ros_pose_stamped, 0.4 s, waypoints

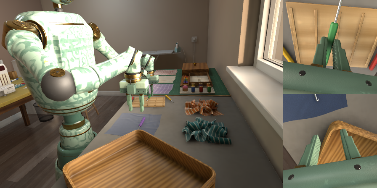R 433 -126 150, 0 0 -100, 100 -1 0, 39. L 393 281 69, -1 0 -100, -100 3 1, 12. Base. Camera 670 -792 454, -28 90 -33, 96 27 -8
right_pose: {position: {x: 0.4334, y: -0.1255, z: 0.1502}, orientation: {x: -0.712, y: -0.702, z: 0.003, w: 0.000}}
right_gripper: {position: 0.0390}
left_pose: {position: {x: 0.3928, y: 0.2807, z: 0.0691}, orientation: {x: 0.697, y: -0.717, z: -0.003, w: 0.002}}
left_gripper: {position: 0.0123}
base: {forward: 0.0000, left: 0.0000, turn_left: 0.000}

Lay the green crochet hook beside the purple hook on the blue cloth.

right_pose: {position: {x: 0.4333, y: -0.1257, z: 0.1503}, orientation: {x: -0.712, y: -0.703, z: 0.002, w: 0.000}}
left_pose: {position: {x: 0.3929, y: 0.1264, z: 0.0743}, orientation: {x: 0.703, y: -0.711, z: -0.003, w: 0.000}}
left_gripper: {position: 0.0102}
base: {forward: 0.0000, left: -0.0001, turn_left: 0.000}
